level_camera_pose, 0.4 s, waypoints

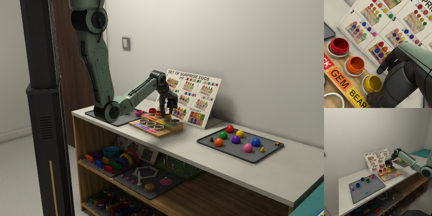R 25 625 1822, 0 100 0, 54 0 84, 34, tips 19 19 149, 20 92 150, 8 53 78, -13 51 70. Camera 1468, 0 31 95, 100 1 0
R506656705500600500554500584034t500500500i500500500m500500500r500500500

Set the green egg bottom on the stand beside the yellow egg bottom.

R499648712500600500554500584042t501495500i500506500m500499510r500498508
